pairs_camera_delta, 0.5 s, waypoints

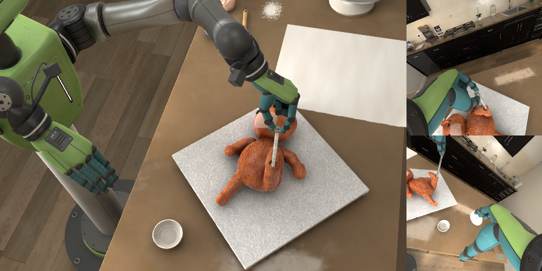R -234 64 883, 8 53 85, 88 37 -31, 96, tips 15 -12 123, 21 106 124, 4 106 125, -13 107 122, -28 104 102. L 166 -20 963, 3 79 62, -99 -8 15, 1, tips 14 -36 124, 19 -59 126, 7 -44 66, -9 -40 58, -21 -39 53. Camera 1183, -8 -53 -84

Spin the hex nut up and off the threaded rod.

R: position x=+0 y=+0 z=+0 | L: position x=+0 y=+0 z=-2 rotation rx=-4.5 ry=-27.2 rz=-44.5 grip=-1 thumb thumb_x=+4 thumb_y=-15 thumb_z=-5 index index_x=+0 index_y=+18 index_z=-7 middle middle_x=+0 middle_y=-1 middle_z=-3 ring ring_x=-1 ring_y=-1 ring_z=-2 little little_x=+0 little_y=-1 little_z=-2
